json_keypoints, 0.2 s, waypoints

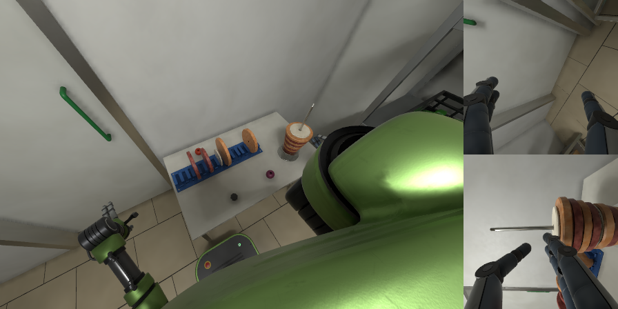R 347 -705 272, 100 1 5, 5 -5 -100, 20, tips 0 -24 146, 12 12 156, -12 14 156. L 478 334 183, 74 22 -64, -61 -17 -77, 126, tips 0 75 145, 12 -74 147, -12 -74 147. Base. Head -29 56. Camera 94 -36 922, 49 -27 -83, -48 -88 0
{"right": {"points": [226.8, -706.2, 266.1, 345.7, -703.8, 291.5, 347.6, -705.6, 252.0], "thumb": [0.0, -23.8, 145.5], "index": [11.5, 12.1, 155.8], "middle": [-11.5, 13.6, 156.4]}, "left": {"points": [388.7, 308.1, 258.9, 433.0, 321.4, 126.2, 522.2, 346.9, 239.0], "thumb": [0.0, 75.2, 145.4], "index": [11.5, -74.1, 146.5], "middle": [-11.5, -74.1, 146.5]}, "base": [0.0, 0.0, 0.000], "head": [-0.499, 0.971]}

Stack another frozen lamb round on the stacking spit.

{"right": {"points": [234.2, -684.8, 279.3, 353.8, -673.7, 303.4, 354.1, -679.9, 254.5], "thumb": [0.0, -33.6, 145.9], "index": [11.5, 11.6, 155.7], "middle": [-11.5, 14.0, 156.9]}, "left": {"points": [388.8, 308.2, 258.7, 433.2, 321.4, 126.1, 522.4, 347.0, 239.0]}}
